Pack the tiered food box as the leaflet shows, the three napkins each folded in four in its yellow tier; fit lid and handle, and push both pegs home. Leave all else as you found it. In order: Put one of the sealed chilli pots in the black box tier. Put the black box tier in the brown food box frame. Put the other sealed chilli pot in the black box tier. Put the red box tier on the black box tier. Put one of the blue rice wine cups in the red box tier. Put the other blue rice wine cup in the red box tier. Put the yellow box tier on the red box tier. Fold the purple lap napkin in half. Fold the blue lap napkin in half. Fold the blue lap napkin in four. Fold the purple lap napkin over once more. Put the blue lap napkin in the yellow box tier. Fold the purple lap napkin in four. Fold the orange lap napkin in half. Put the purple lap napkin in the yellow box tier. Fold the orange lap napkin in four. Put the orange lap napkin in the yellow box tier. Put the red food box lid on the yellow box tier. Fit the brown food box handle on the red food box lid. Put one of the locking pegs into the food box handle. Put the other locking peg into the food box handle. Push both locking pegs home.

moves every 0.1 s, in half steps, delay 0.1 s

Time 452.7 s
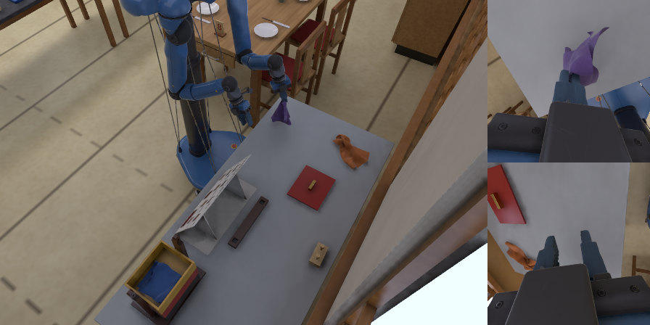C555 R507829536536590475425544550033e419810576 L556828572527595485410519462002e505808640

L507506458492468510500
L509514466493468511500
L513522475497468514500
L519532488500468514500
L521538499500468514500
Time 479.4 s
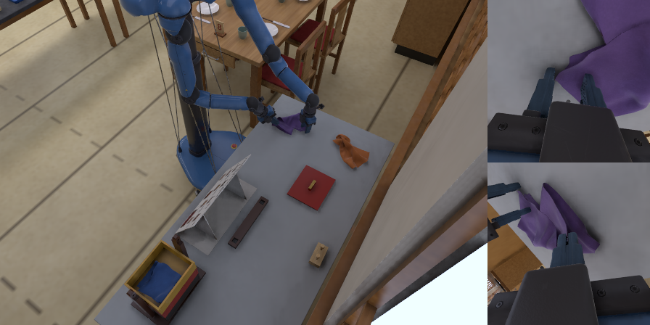C555 R550871576563577513425564484002e434811571 L590882573499600503462497592038e537788620

L496506505
L498506504500500500495
L497506507
L499506506500500500496
L497506507
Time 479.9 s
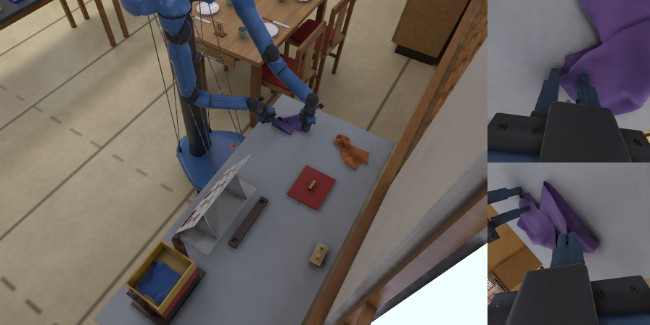C555 R550871576563577513425564484002e434811571 L590882574499600503462497592023e537789620

L498508504500500500495
L496508505
L496506505500500500495
hold
L498508504500500500496
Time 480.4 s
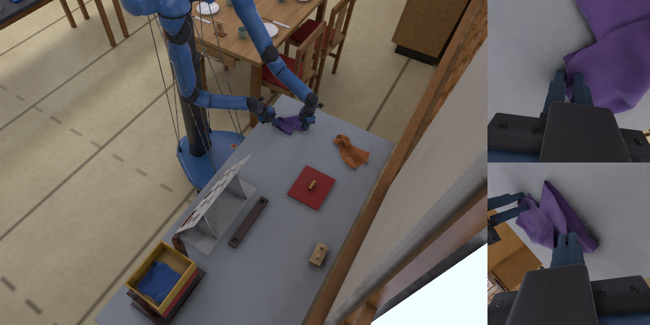C555 R550871576563577513425564484002e434811571 L589882575500600503462497592014e536790622

L497508507
L497508507501500502497
L497506507
L496506505500500500495
L496508505
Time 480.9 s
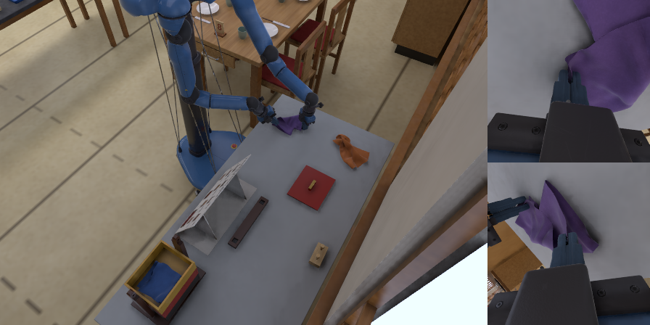C555 R550871576563577513425564484002e434811571 L589882575499600503462497592002e536790622

L496508505
hold
hold
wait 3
L498500504500498500500
L497498507498496501500
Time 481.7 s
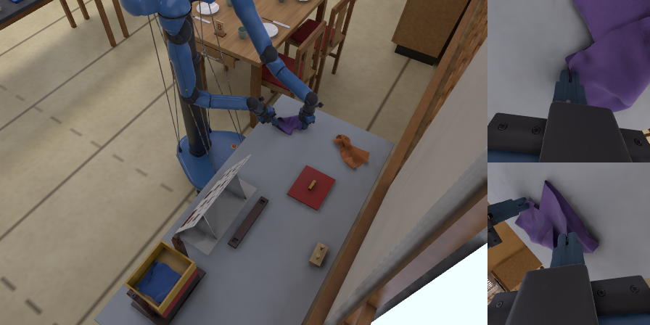C555 R550871576563577513425564484002e434811571 L589882576500600503462497592002e535791623

L497492507498496501500
L498484504497496499500
L498480504497494499500
L498480504497494499500
L497484502498496501500
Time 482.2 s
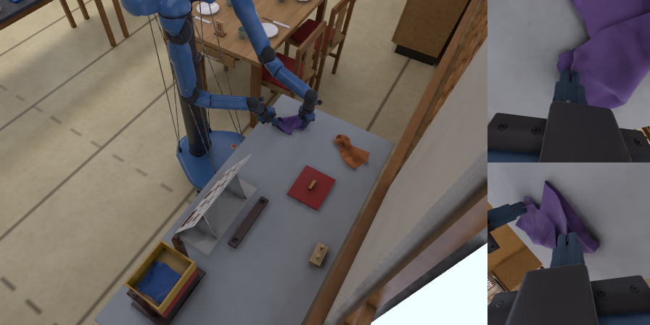C555 R550871576563577513425564484002e434811571 L588879577499600501458499591002e532795627

L498490501500496500500
L500494500
hold
hold
R497492495501504502500 L497492499497498499500
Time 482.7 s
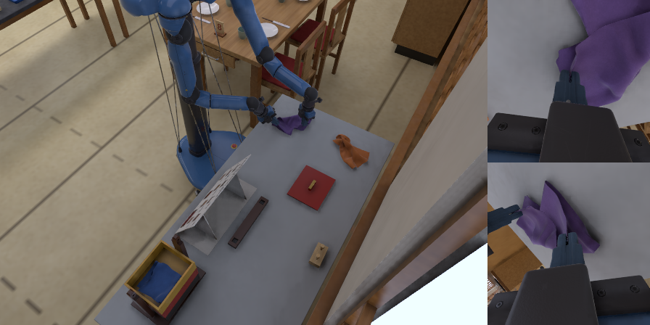C555 R550871576563577513425564484002e434811571 L588876577500600501455499589002e530796628

R494484487501508502500 L494482499494496499500
R491478482499510503500 L490474499493494497500
R488472477499510503500 L488468500492492495500
R487466472500514504500 L486464500492490495500
R486464471502516506500 L486460497492488495500
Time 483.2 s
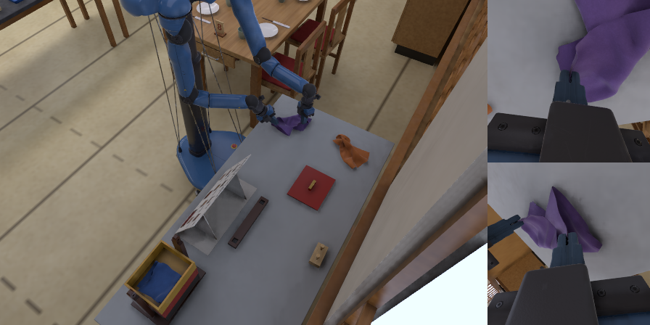C555 R548867572562578509423563490002e432811571 L586871577502600496452505587002e526800632

R486464471499516506500 L486458497492488495500
R488464470499516506500 L486458497490490495500
R488462470500516504500 L486460497490490495500
R486462471500516504500 L486460497492490495500
R485464469500516507500 L485458498492488495500
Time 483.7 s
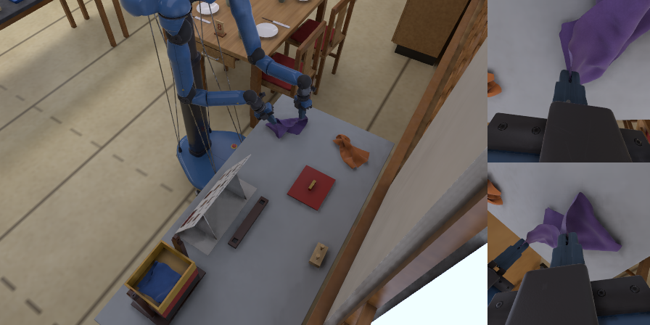C555 R544856564559581500419559502002e430811571 L582859576508599487443515581002e518804637

R487464468500514507500 L485458498490488495500
R486462471500514504500 L482460495490490495500
R485464469499516503500 L481462493490490495500
R484466467501516502500 L480462494490490495500
R484466470503514501500 L477462493490490495500
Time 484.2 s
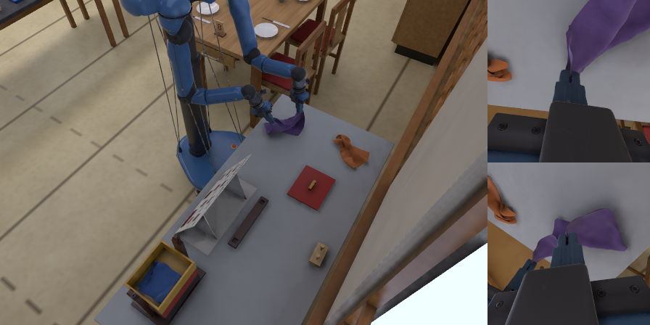C555 R540845555554584491418555515002e430811571 L577847575515597479436526572002e511807642

R483466468503512501500 L476464492490490495500
R484466467504512500500 L475466490491492496500
R484468467505512497500 L474466488491492496500
R481468467505512497500 L473468487488492496500
R481468467505512497500 L473468487488492496500
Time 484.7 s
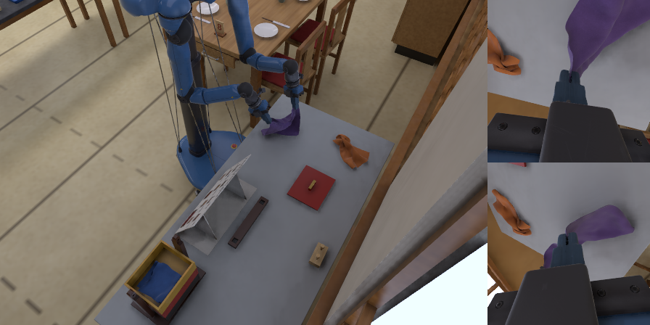C555 R535836546554583489421555527002e429811572 L570837573521593471431535563002e506809646

R483468468504512495500 L472468489490492495500
R481470467502512496500 L471466488490492495500
R481470467505512497500 L471468488488492496500
R481468467505512497500 L471468488488492496500
R483468466504512495500 L474468488490492495500
